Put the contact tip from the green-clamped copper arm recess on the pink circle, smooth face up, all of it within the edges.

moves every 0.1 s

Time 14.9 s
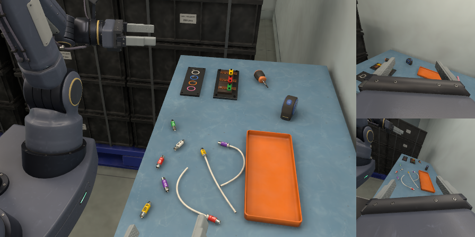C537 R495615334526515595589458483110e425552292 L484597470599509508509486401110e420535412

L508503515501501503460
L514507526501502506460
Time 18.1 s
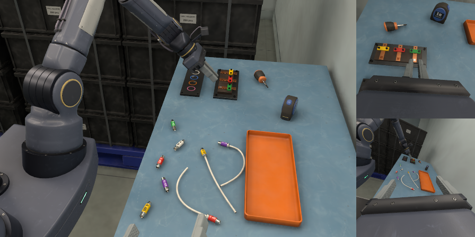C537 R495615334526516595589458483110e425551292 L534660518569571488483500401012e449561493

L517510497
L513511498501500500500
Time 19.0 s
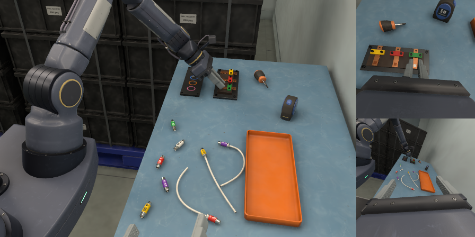C537 R495615334526516595589458483110e425551292 L539666518569571488483501401013e454567496

hold
hold
hold
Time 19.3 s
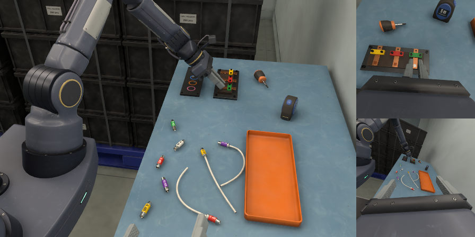C537 R495615334526516595589458483110e425551292 L539666518569571489483501401013e454567496

hold
L499500498500500500497
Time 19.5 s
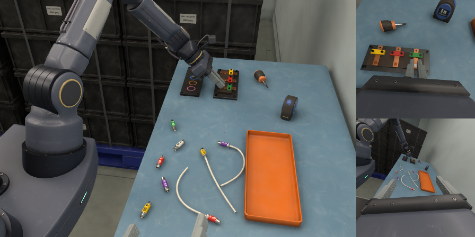C537 R495615334526516595589458483110e425551292 L539666518569571489483501401008e454567496

hold
hold
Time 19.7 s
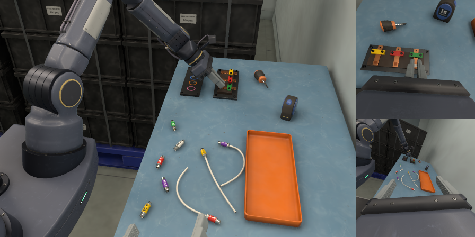C537 R495615334526516595589458483110e425551292 L539666518569571489483501401007e454567496

hold
L499500498499501500505
hold
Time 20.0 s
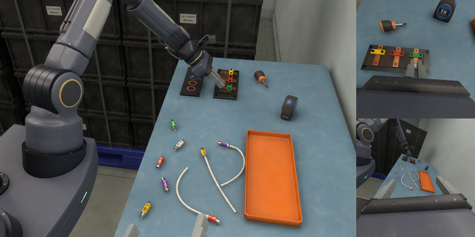C537 R495615334526516595589458483110e425551292 L539666518569571489483501401007e454567496

hold
L499500499500500500497
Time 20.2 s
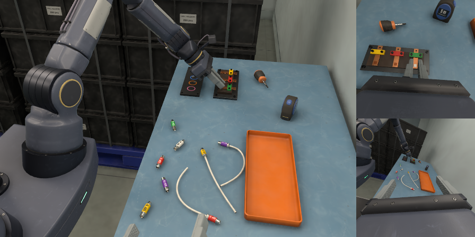C537 R495615334526516595589458483110e425551292 L539666518569571488483500401012e454567496

hold
hold
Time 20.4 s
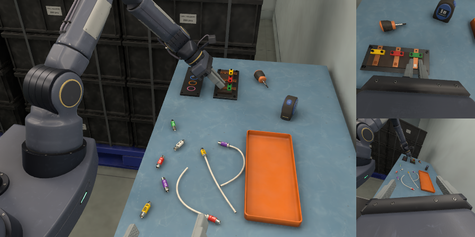C537 R495615334526516595589458483110e425551292 L539666518569571488483500401010e454567496

L499500499503500500500
L499500499505500499500
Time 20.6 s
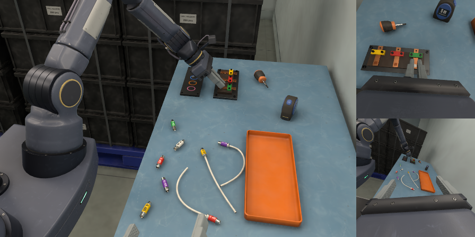C537 R495615334526516595589458483110e425551292 L539666518569571490483503402008e453567496

L499500501503500499497
L499500502501500500500
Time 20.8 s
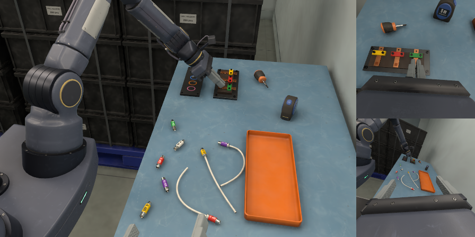C537 R495615334526516595589458483110e425551292 L539666518570571491483504402000e453566496

L499501502500500501506
hold
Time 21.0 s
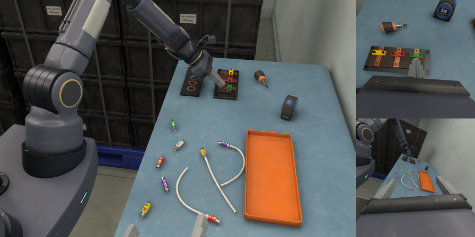C537 R495615334526516595589458483110e425551292 L539666518570571491483504402000e453566496

L499501500500500500500
hold
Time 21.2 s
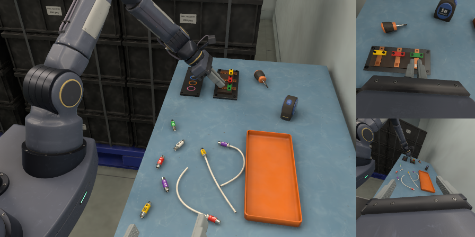C537 R495615334526516595589458483110e425551292 L539666518570571491483504402007e453566496

hold
L499499500
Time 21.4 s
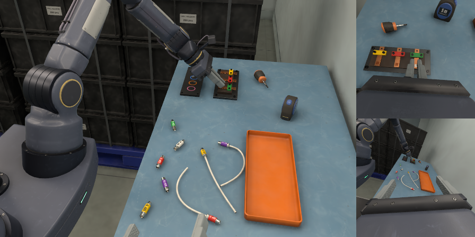C537 R495615334526516595589458483110e425551292 L539666518570571491483504402007e453566496

hold
hold
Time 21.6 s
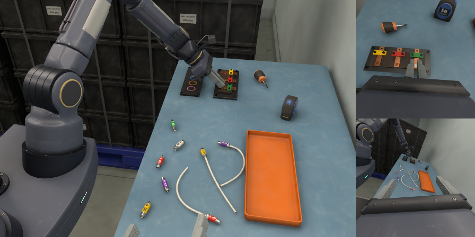C537 R495615334526516595589458483110e425551292 L539666518570571491483504402007e453566496

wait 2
L498494499498500500505
L497490498496500500500
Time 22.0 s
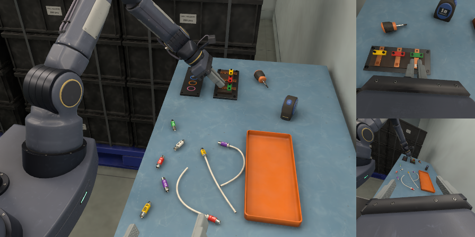C537 R495615334526516595589458483110e425551292 L539665518570571490483503402007e453566495

L498491498497500500500
hold
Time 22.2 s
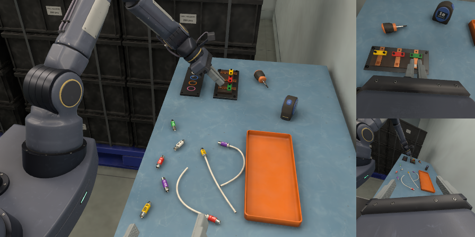C537 R495615334526516595589458483110e425551292 L539663518569571488483501401009e453565495

hold
hold
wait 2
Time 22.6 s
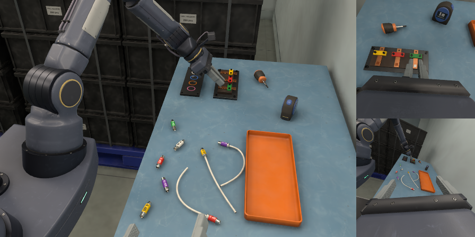C537 R495615334526516595589458483110e425551292 L539663518569571488483500401012e453565495

L499503499
L500506499499500501500
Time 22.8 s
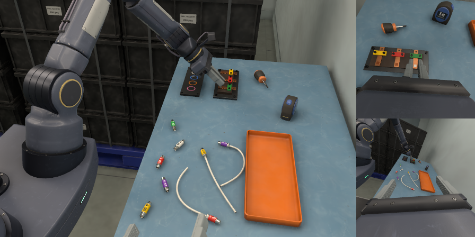C537 R495615334526516595589458483110e425551292 L539663518569571488483501401012e453565495

L500507499
L500505499
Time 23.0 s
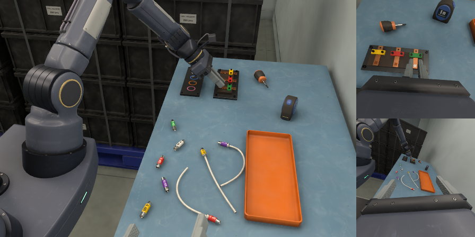C537 R495615334526516595589458483110e425551292 L539666518569572488483499401012e454566495

hold
hold
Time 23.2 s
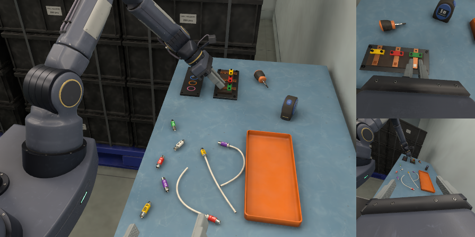C537 R495615334526516595589458483110e425551292 L539666518569571488483499401012e454567496

L498500499500500500496
hold
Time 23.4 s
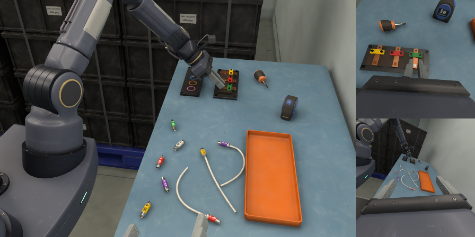C537 R495615334526516595589458483110e425551292 L539666518569571488483500401013e454567496

hold
hold
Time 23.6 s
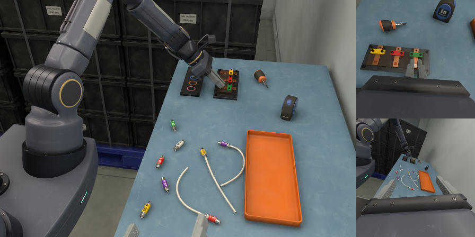C537 R495615334526516595589458483110e425551292 L539666518569571488483500401008e454567496

L499500499500501500497
hold
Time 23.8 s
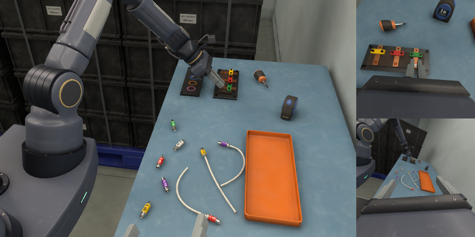C537 R495615334526516595589458483110e425551292 L539666518569571488483500402004e454567496

hold
L499501499500500501508
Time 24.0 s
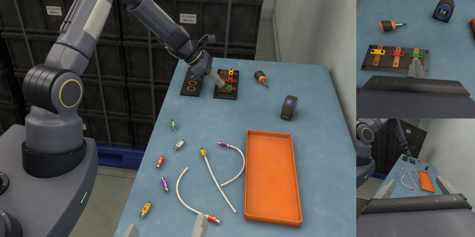C537 R495615334526516595589458483110e425551292 L539666518569571488482500402000e454567496

hold
hold
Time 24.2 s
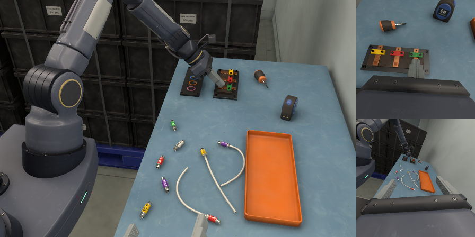C537 R495615334526516595589458483110e425551292 L539666518569572488482500402000e454567495

hold
L499499500500500500500
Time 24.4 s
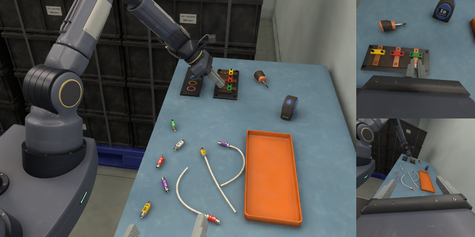C537 R495615334526516595589458483110e425551292 L539666518569572488482500402006e454567495

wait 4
L499498500500500500505
L499498499500500499500
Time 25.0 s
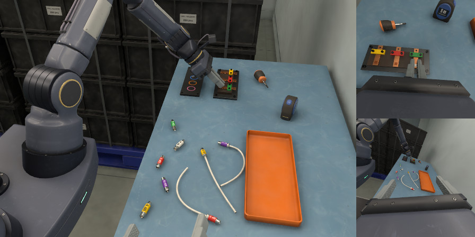C537 R495615334526516595589458483110e425551292 L539666518569572488482500402006e454566495

L500497499
hold
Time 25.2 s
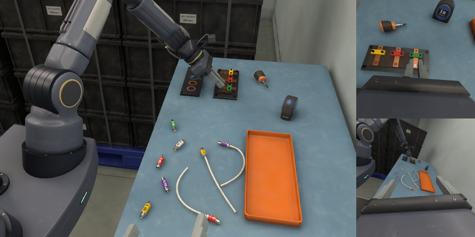C537 R495615334526516595589458483110e425551292 L539665518569571488483500402011e454566495

L499499500
L499501500
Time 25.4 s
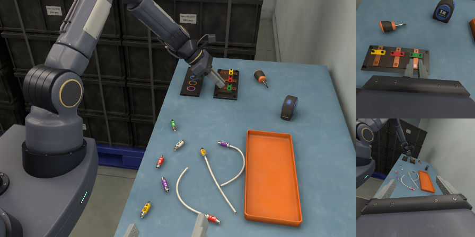C537 R495615334526516595589458483110e425551292 L539666518569571488482500402011e454566495

L499502500
L499501499
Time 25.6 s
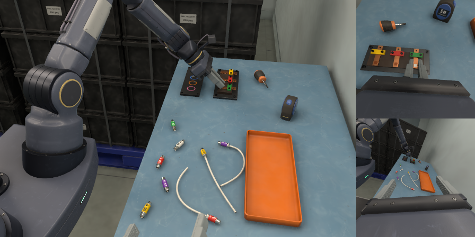C537 R495615334526516595589458483110e425551292 L539666518569571488482500402011e454567496

hold
L499501499
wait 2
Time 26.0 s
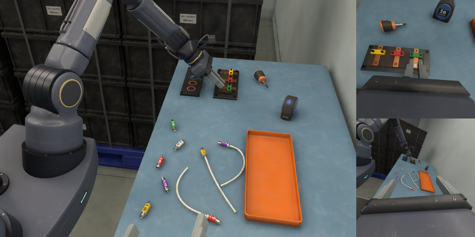C537 R495615334526516595589458483110e425551292 L539666518569571488482500402011e454567496

L499501499500500500503
L499501499500500500503
L499501499500500501503
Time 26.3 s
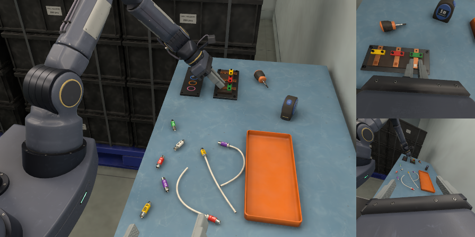C537 R495615334526516595589458483110e425551292 L539666518570571488483501402014e453567496

L499501499500500501503
L499501498500500500495
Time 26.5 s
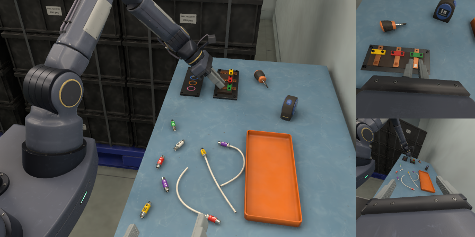C537 R495615334526516595589458483110e425551292 L539666518569571488483500402014e454567496

hold
hold
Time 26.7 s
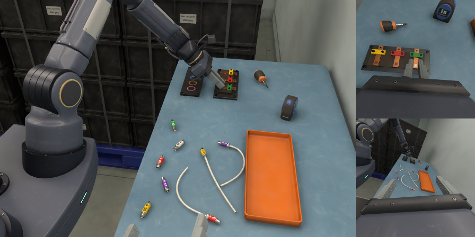C537 R495615334526516595589458483110e425551292 L539666518569571488483501401014e453567496

hold
L499501500
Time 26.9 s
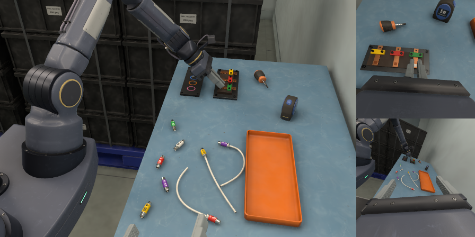C537 R495615334526516595589458483110e425551292 L539666518569571488483500402008e453567496

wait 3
L499501499
L499501498
hold
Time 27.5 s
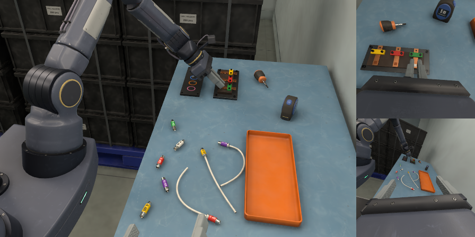C537 R495615334526516595589458483110e425551292 L539666518569571488483501402008e453567496

hold
L499501499502500500500
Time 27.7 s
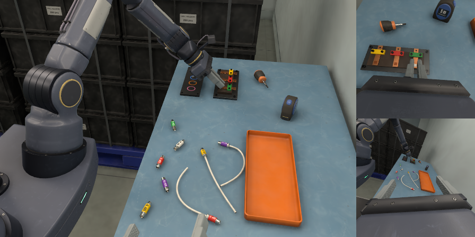C537 R495615334526516595589458483110e425551292 L539666518570571488483501401008e453567496

L499501500504500500500
L499501501
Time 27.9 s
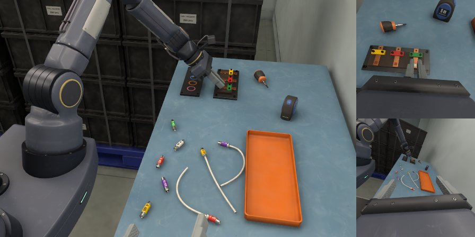C537 R495615334526516595589458483110e425551292 L539666518570571490483503402008e453566496

L500501502
hold
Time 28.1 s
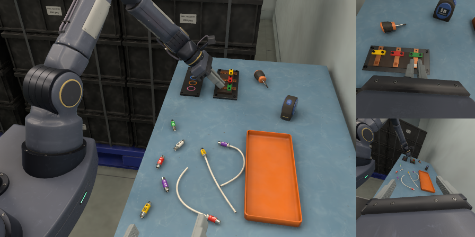C537 R495615334526516595589458483110e425551292 L539666518570571491483504402008e453566496

hold
L499501500498500500497
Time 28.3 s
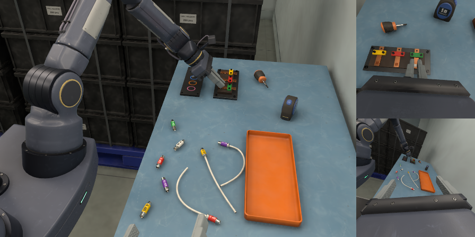C537 R495615334526516595589458483110e425551292 L539666518570571491483504402008e453567496

L499501500496500501500
L499501499
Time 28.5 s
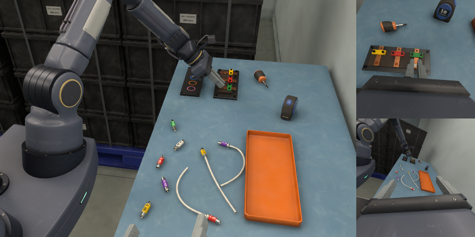C537 R495615334526516595589458483110e425551292 L539666518570571489483502402008e454567496

L499500498
L498499498500500500505
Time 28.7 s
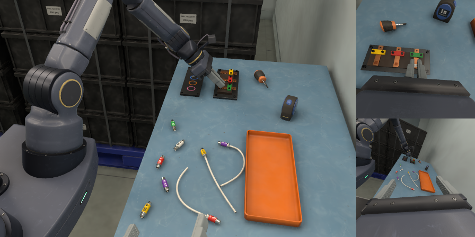C537 R495615334526516595589458483110e425551292 L539666518569571488483500401007e454567496

L499498499
L498495500
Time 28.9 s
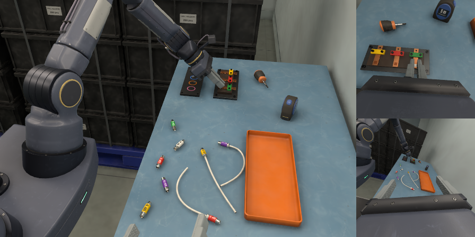C537 R495615334526516595589458483110e425551292 L539666518569571488483500402007e454567496

L496492500
L490490501
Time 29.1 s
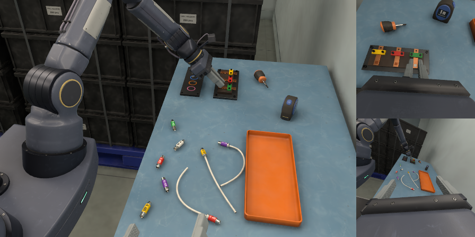C537 R495615334526516595589458483110e425551292 L539665518569571488483500402012e453566495

L485490502500500500497
L488493501
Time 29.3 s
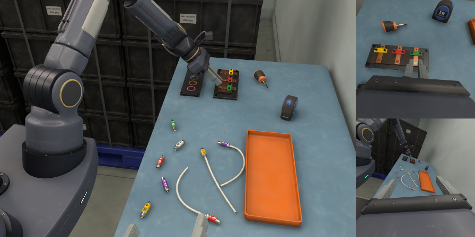C537 R495615334526516595589458483110e425551292 L536663518569571488483500401012e451564494

hold
hold
